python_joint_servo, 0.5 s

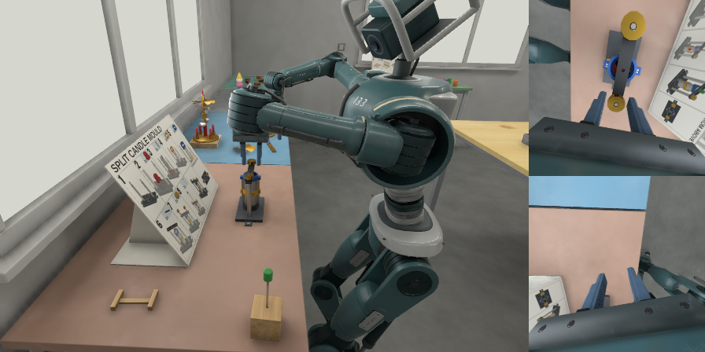R joints 125 67 -124 120 -79 82 115, 380 -296 173, -1 0 -100, -92 -39 0, 38. L joints 99 0 -98 83 101 -83 -3, 418 -82 157, -1 0 -100, 99 10 -1, 38. Torso joints 426. Base. Camera 216 826 558, 15 -89 -44, -98 -18 2
right.servo_j([2.174, 1.167, -2.169, 2.097, -1.384, 1.431, 2.015])
right.gripper.move(0.038)
left.servo_j([1.729, 0.005, -1.711, 1.449, 1.757, -1.451, -0.048])
left.gripper.move(0.038)
torso.move(0.426)
base.move(0.000, 0.000, 0.000)

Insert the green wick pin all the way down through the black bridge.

left.servo_j([1.780, 0.004, -1.769, 1.457, 1.816, -1.390, 1.081])
